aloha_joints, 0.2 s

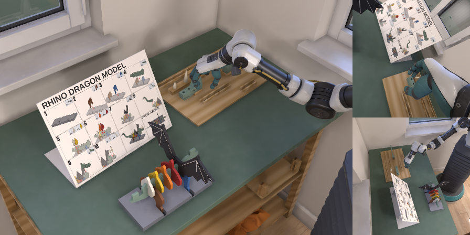R joints 31 29 88 25 -80 -6, 570 -433 167, 3 -13 -99, 100 4 2, 34, tips 15 22 124, 24 71 125, 6 71 125, -10 40 66, -21 39 59. Torso joints 377. Base. Camera 530 756 1152, 8 -71 -70, -99 -15 3
[0.548, 0.513, 1.544, 0.434, -1.399, -0.112, 0.36, 0.015, 0.022, 0.124, 0.024, 0.071, 0.125, 0.006, 0.071, 0.125, -0.010, 0.040, 0.066, -0.021, 0.039, 0.059, 0.377, 0.000, 0.000, 0.000]

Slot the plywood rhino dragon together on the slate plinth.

[0.548, 0.515, 1.541, 0.438, -1.397, -0.113, 0.36, 0.015, 0.022, 0.124, 0.024, 0.071, 0.125, 0.006, 0.071, 0.125, -0.010, 0.041, 0.065, -0.021, 0.039, 0.059, 0.377, 0.040, 0.006, -0.070]
